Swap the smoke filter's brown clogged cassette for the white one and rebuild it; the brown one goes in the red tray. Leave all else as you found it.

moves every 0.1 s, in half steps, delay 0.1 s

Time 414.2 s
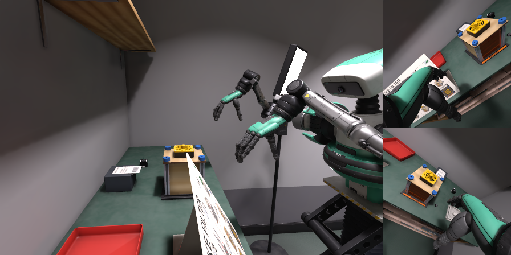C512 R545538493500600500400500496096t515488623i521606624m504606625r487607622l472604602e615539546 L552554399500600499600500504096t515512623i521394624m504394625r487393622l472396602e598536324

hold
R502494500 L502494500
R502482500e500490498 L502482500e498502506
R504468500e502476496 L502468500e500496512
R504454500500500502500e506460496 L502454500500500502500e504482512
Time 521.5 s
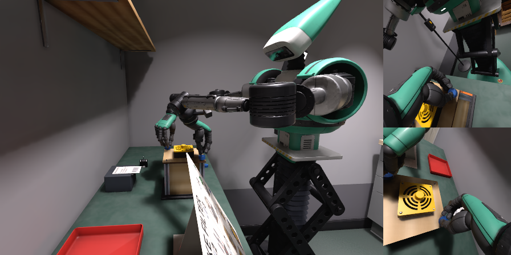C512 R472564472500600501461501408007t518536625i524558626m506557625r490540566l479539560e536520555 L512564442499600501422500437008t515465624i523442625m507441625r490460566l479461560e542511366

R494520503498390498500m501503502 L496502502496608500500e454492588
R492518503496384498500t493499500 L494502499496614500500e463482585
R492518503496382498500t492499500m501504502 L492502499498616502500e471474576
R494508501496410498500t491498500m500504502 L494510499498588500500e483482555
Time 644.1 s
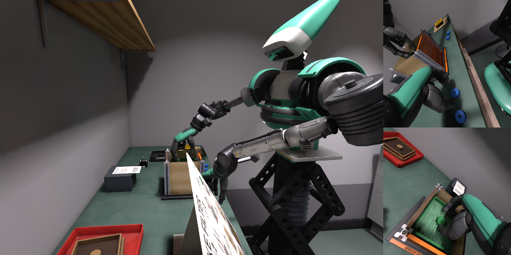C512 R491572457500600500401500485035t515522625i523572625m507572625r490540566l478539559e535534544 L525599418500600500535500406038t515479624i524427625m506427625r490460566l479461560e575510336

R500452502
R498464504
R489478527e502482520
R472486564500502498500e518478548
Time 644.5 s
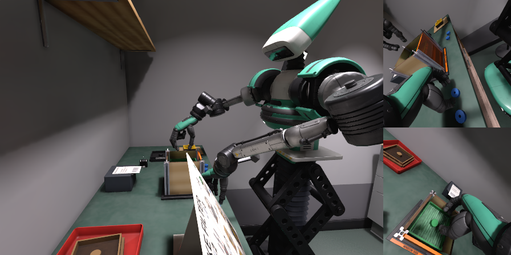C512 R491562457500600500401500485035t515522625i523572625m507572625r490540566l478539559e534531545 L525599418500600500535500406038t515479624i524427625m506427625r490460566l479461560e575510336

R459492593e534476570
R456496604
R456500606
R456500606
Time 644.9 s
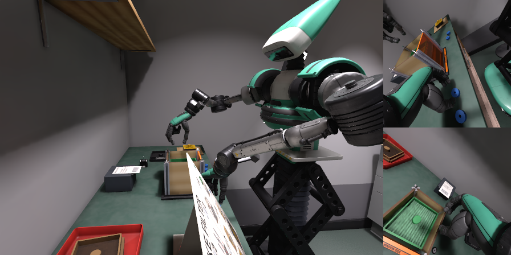C512 R482561476501600500401501486035t515522625i523572625m507572625r490540566l478539559e542527559 L525599418500600500535500406038t515479624i524427625m506427625r490460566l479461560e575510336

R456500604
R456500604500502500500
R456500604
R456500604
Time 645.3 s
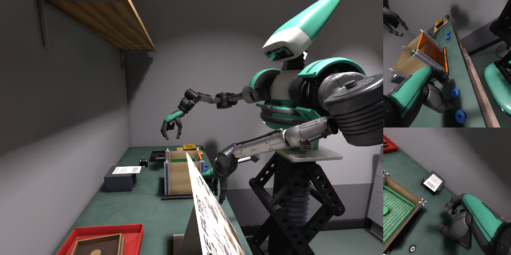C512 R473561498500600500401500487035t515522625i523572625m507572625r490540566l478539559e551523569 L525599418500600500535500406038t515479624i524427625m506427625r490460566l479461560e575510336

R454500604
R454500604
R456502604500502500500e519482516
R458508602e515482513
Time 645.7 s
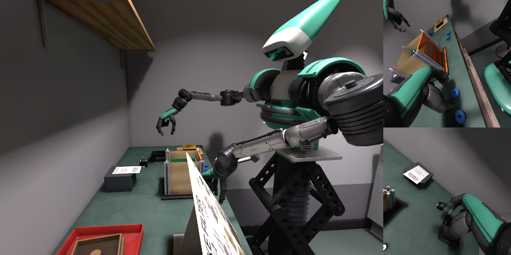C512 R463561520500600500401500487035t515522625i523572625m507572625r490540566l478539559e557519574 L525599418500600500535500406038t515479624i524427625m506427625r490460566l479461560e575510336

R456518600e509494507
R459534596
R464554587
R469572573
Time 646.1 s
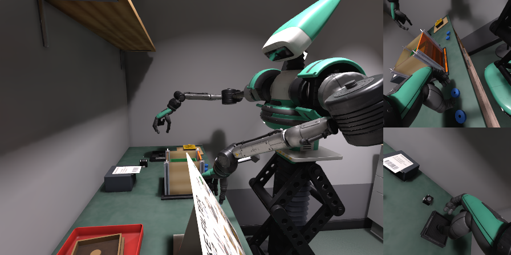C512 R454566541501600500401501488035t515522625i523572625m507572625r490540566l478539559e557520574 L525599418500600500535500406038t515479624i524427625m506427625r490460566l479461560e575510336

R477590556500502500500
R484600537
R492596521
R499578508
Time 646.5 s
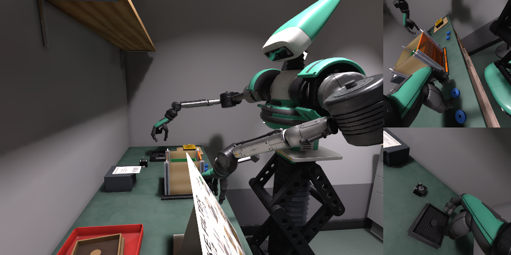C512 R450585552501600499401501489036t515522625i523572625m507572625r490540566l478539559e555526571 L525599418500600500535500406038t515479624i524427625m506427625r490460566l479461560e575510336

R502548500
R500520498
R500504498
hold
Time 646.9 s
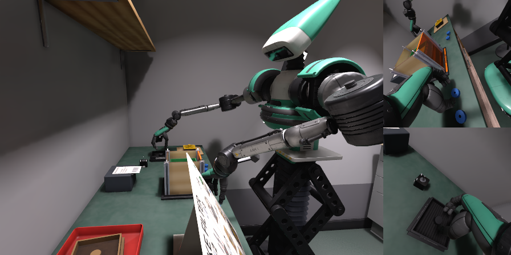C512 R449593553501600499401500489036t515522625i523572625m507572625r490540566l478539559e555528570 L525599418500600500535500406038t515479624i524427625m506427625r490460566l479461560e575510336

hold
hold
R496524498502500500500
R494546497
R496552498
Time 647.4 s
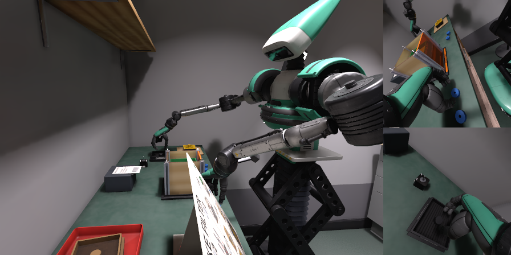C512 R449597552500600500401500489036t515522625i523572625m507572625r490540566l478539559e554530568 L525599418500600500535500406038t515479624i524427625m506427625r490460566l479461560e575510336

R498538500
R500520500
R500506498
hold
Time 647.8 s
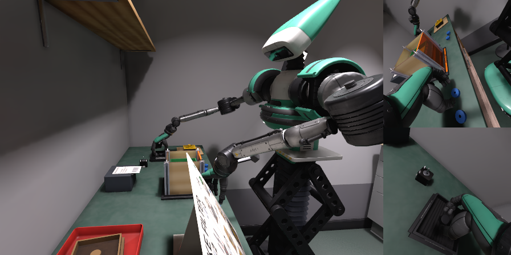C512 R448603552500600500401501489035t515522625i523572625m507572625r490540566l478539559e553532567 L525599418500600500535500406038t515479624i524427625m506427625r490460566l479461560e575510336

hold
Rt500504500i501498500m500498500
Rt500509500i501492500m500492500
Rt500506500i500494501m500495501
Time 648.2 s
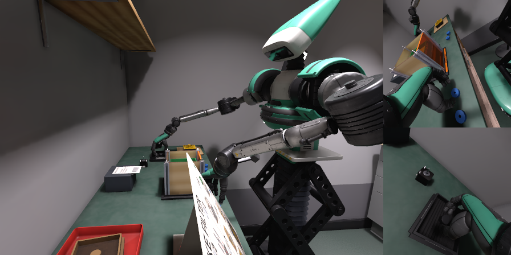C512 R448603552500600500401500489030t515525625i524570625m507569625r490540566l478539559e553532567 L525599418500600500535500406038t515479624i524427625m506427625r490460566l479461560e575510336

Rt500505499i499499500m500499500r500500499
Rt501509497i499499499m500499499r500500497l501500498
Rt501513496i499497498m499497498
R500496500r500500497l501501497
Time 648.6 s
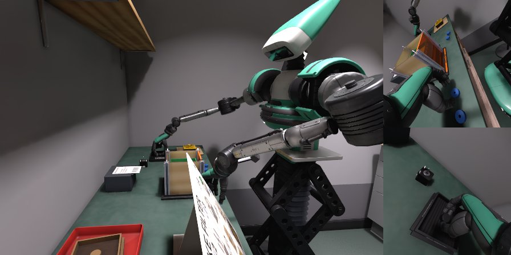C512 R448604552500600500401500489020t516531623i523567625m506567625r490540564l479539558e553532567 L525599418500600500535500406038t515479624i524427625m506427625r490460566l479461560e575510336

R500482500i500495499m500494498r500500497
R500462500t500506499l501500498e503478512
R500430498r500500497l500500498
R503404494t500507498l500500498
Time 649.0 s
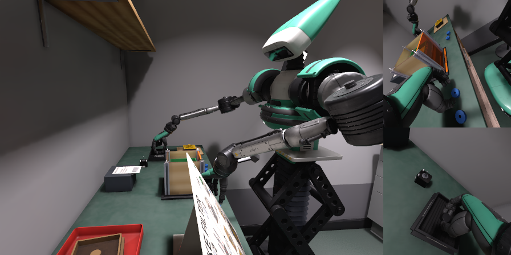C512 R448596552500600500401500489020t516531624i524565625m506566625r490540561l479540555e554529569 L525599418500600500535500406038t515479624i524427625m506427625r490460566l479461560e575510336

R506390484t500510497r500501497l500500498
R510388475t501512496i499496499r500501497l500501498
R516392461500500500500t501512496m499494498l500501498
R521398448t501513496i499494499m499493498r500501498
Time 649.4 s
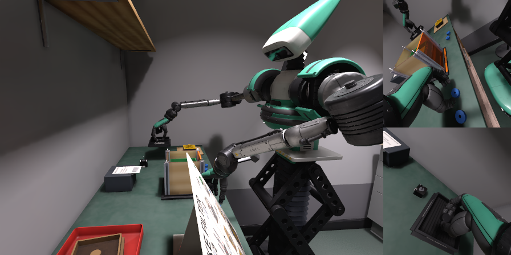C512 R451571546500600501401500489019t516532623i523565625m506566625r490541557l478541552e556522573 L525599418500600500535500406038t515479624i524427625m506427625r490460566l479461560e575510336

R529412432500502500500m500492498l500501499
R536426419r500501499
R541442407
R542456402e488490495
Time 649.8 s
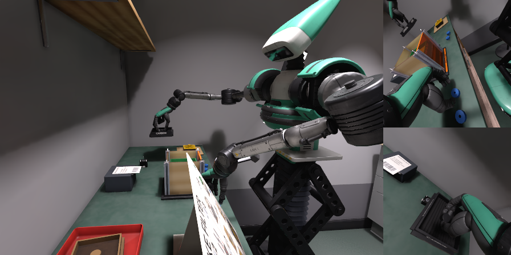C512 R458558531500600501401500490018t516532623i523565625m506566625r490542556l478542551e557519574 L525599418500600500535500406038t515479624i524427625m506427625r490460566l479461560e575510336

R544472398
R546482396500500500500
R546492394
R546496394
